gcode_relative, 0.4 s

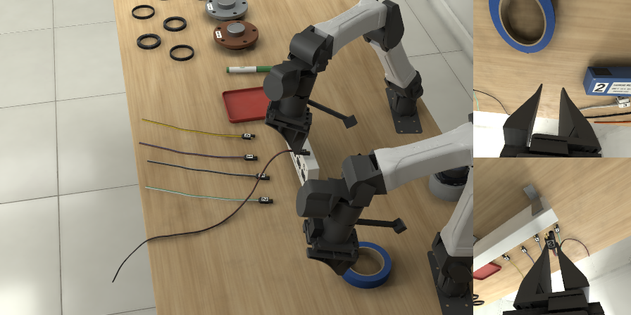R 374 13 148, 26 12 -96, 13 98 16, 16. L 309 322 109, 25 -1 -97, -4 100 -2, 35. Camera 517 1321 1325, 0 -74 -68, -100 1 -1

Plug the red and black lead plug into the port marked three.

T1 G91 G1 X57.5 Y-64.3 Z-21.0 A-0.8 B2.9 C-14.9 S5.8
T2 G91 G1 X0.1 Y0.2 Z0.3 A0.0 B0.0 C0.0 S34.7
